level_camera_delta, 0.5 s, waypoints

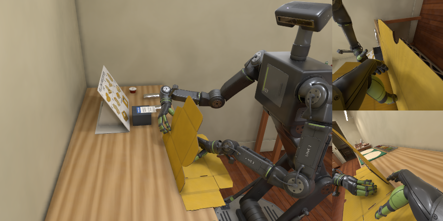R 59 671 1099, 57 63 -54, -66 -5 -75, 96, tips 15 -12 123, 21 94 127, 4 106 125, -13 107 122, -28 104 102. L 123 751 963, -85 52 -11, 17 6 -98, 76, tips 13 -2 124, 20 -92 125, 4 -93 125, -12 -94 122, -27 -94 108. Base. Camera 1565, 1 47 88, 100 -2 0

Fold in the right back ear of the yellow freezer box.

R480489494476517471500t500500500i501511498m500500500r500500500l500500500 L500502499500500499501t502500500i501500500m500501500r500500500l499498499 B500500500
